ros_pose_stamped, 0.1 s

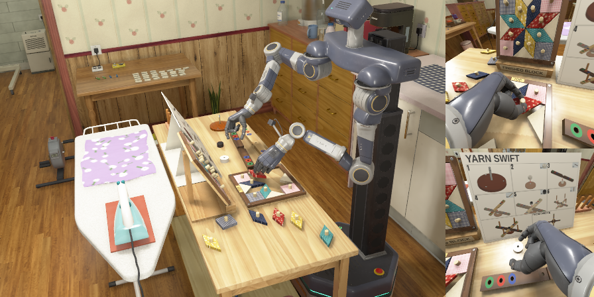R 491 -210 121, 28 50 -82, 87 -50 0, 31, tips 15 15 124, 15 78 125, 6 43 74, -10 40 66, -22 39 59. L 471 20 67, 31 -43 -85, -83 -56 -2, 3, tips 15 -33 124, 16 -56 125, 7 -45 62, -10 -43 56, -22 -42 51. Base. Camera 1001 1509 1010, -22 -86 -47, -96 29 -7
right_pose: {position: {x: 0.4911, y: -0.2098, z: 0.1215}, orientation: {x: -0.825, y: -0.479, z: -0.258, w: 0.152}}
right_gripper: {position: 0.0308}
right_thumb: {thumb_x: 0.0153, thumb_y: 0.0149, thumb_z: 0.1242}
right_index: {index_x: 0.0149, index_y: 0.0779, index_z: 0.1254}
right_middle: {middle_x: 0.0061, middle_y: 0.0434, middle_z: 0.0740}
right_ring: {ring_x: -0.0096, ring_y: 0.0400, ring_z: 0.0655}
right_little: {little_x: -0.0216, little_y: 0.0395, little_z: 0.0593}
left_pose: {position: {x: 0.4706, y: 0.0200, z: 0.0665}, orientation: {x: 0.848, y: -0.453, z: 0.248, w: 0.120}}
left_gripper: {position: 0.0025}
left_thumb: {thumb_x: 0.0149, thumb_y: -0.0328, thumb_z: 0.1241}
left_index: {index_x: 0.0160, index_y: -0.0557, index_z: 0.1254}
left_middle: {middle_x: 0.0067, middle_y: -0.0448, middle_z: 0.0624}
left_ring: {ring_x: -0.0103, ring_y: -0.0425, ring_z: 0.0557}
left_little: {little_x: -0.0220, little_y: -0.0418, little_z: 0.0507}
base: {forward: 0.0000, left: 0.0000, turn_left: 0.000}

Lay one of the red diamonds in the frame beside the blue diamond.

right_pose: {position: {x: 0.4911, y: -0.2095, z: 0.1217}, orientation: {x: -0.825, y: -0.479, z: -0.259, w: 0.152}}
right_gripper: {position: 0.0310}
right_thumb: {thumb_x: 0.0154, thumb_y: 0.0150, thumb_z: 0.1242}
right_middle: {middle_x: 0.0059, middle_y: 0.0433, middle_z: 0.0734}
right_ring: {ring_x: -0.0097, ring_y: 0.0402, ring_z: 0.0649}
right_little: {little_x: -0.0214, little_y: 0.0395, little_z: 0.0586}
left_pose: {position: {x: 0.4701, y: 0.0171, z: 0.0608}, orientation: {x: 0.845, y: -0.458, z: 0.249, w: 0.122}}
left_gripper: {position: 0.0000}
left_thumb: {thumb_x: 0.0160, thumb_y: -0.0456, thumb_z: 0.1202}
left_index: {index_x: 0.0180, index_y: -0.0426, index_z: 0.1205}
left_middle: {middle_x: 0.0067, middle_y: -0.0448, middle_z: 0.0622}
left_ring: {ring_x: -0.0105, ring_y: -0.0424, ring_z: 0.0558}
left_little: {little_x: -0.0215, little_y: -0.0418, little_z: 0.0507}
